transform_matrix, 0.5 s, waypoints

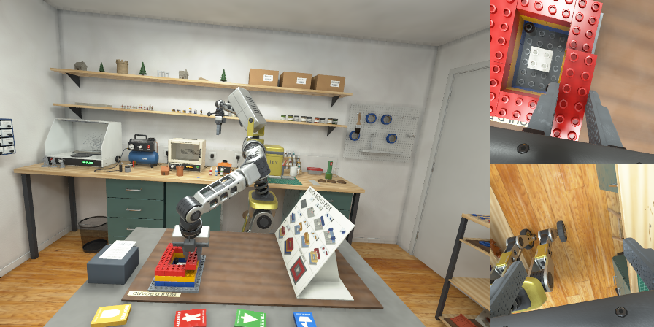R 297 -358 1283, 0 0 -100, 0 -100 0, 110. L 257 633 920, 0 -34 -94, -100 -5 1, 30. Base. Camera 118 1319 1379, -2 -98 -18, -100 1 7
right matrix: 1.000 0.000 0.000 0.297 0.000 -1.000 -0.001 -0.358 0.000 0.001 -1.000 1.283; gripper: 0.110
left matrix: 0.049 -0.999 0.003 0.257 -0.938 -0.047 -0.344 0.633 0.344 0.014 -0.939 0.920; gripper: 0.030
base: 0.000 0.000 0.000

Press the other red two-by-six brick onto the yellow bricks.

left matrix: 0.053 -0.999 -0.010 0.258 -0.936 -0.046 -0.348 0.632 0.347 0.028 -0.938 0.900; gripper: 0.020
